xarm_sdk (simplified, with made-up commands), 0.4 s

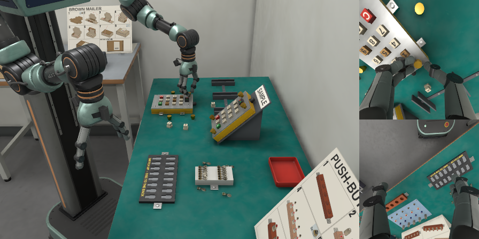R 475 -204 202, 0 0 -100, 0 100 0, 126, tips 0 -75 146, 12 74 147, -12 74 147. L 307 407 55, 0 0 -100, 14 99 0, 18, tips 0 18 146, 12 -17 147, -12 -17 146. Base. Camera 1030 -571 679, -53 66 -54, 80 61 -4
right.set_servo_cartesian([475.4, -203.5, 201.8, -179.9, -0.1, 180.0])
right.set_gripper_position(850)
right.move_thumb(0.0, -74.9, 145.6)
right.move_index(11.5, 73.6, 146.7)
right.move_middle(-11.5, 73.6, 146.7)
left.set_servo_cartesian([306.8, 406.9, 55.3, -180.0, -0.1, 171.9])
left.set_gripper_position(123)
left.move_thumb(0.0, 18.3, 145.9)
left.move_index(11.5, -17.1, 146.5)
left.move_middle(-11.5, -16.9, 146.5)
base.move(0.0, 0.0, 0.0)

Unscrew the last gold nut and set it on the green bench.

right.set_servo_cartesian([475.4, -203.6, 201.8, -180.0, -0.1, 180.0])
left.set_servo_cartesian([308.3, 405.8, 53.6, -180.0, 0.0, 119.4])
left.set_gripper_position(125)
left.move_thumb(0.0, 18.4, 145.9)
left.move_index(11.5, -16.9, 145.9)
left.move_middle(-11.5, -17.0, 146.1)
base.move(-0.2, 0.1, 0.0)
